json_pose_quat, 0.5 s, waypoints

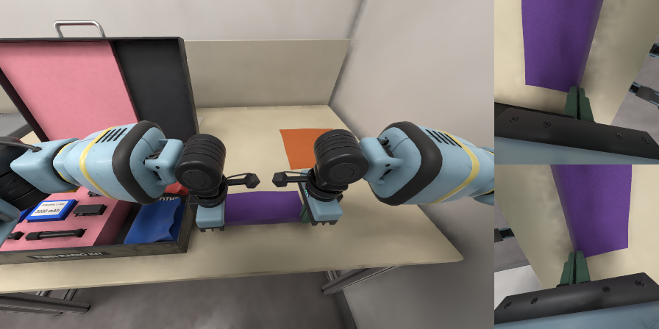R 419 -149 31, 0 1 -100, 100 5 0, 2. L 406 70 30, 0 -1 -100, -100 -6 0, 2. Base. Head 0 45. Camera 217 0 422, 71 0 -71, 0 -100 0
{"right": {"position": [0.419, -0.149, 0.031], "rotation": [0.001, -0.688, -0.726, -0.004], "gripper": 0.002}, "left": {"position": [0.406, 0.070, 0.030], "rotation": [0.001, 0.729, -0.684, 0.004], "gripper": 0.002}, "base": [0.000, 0.000, 0.000], "head": [0.000, 0.787]}

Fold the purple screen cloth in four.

{"right": {"position": [0.406, -0.149, 0.019], "rotation": [0.001, -0.688, -0.726, -0.003], "gripper": 0.001}, "left": {"position": [0.394, 0.069, 0.018], "rotation": [0.002, 0.729, -0.684, 0.003], "gripper": 0.001}}
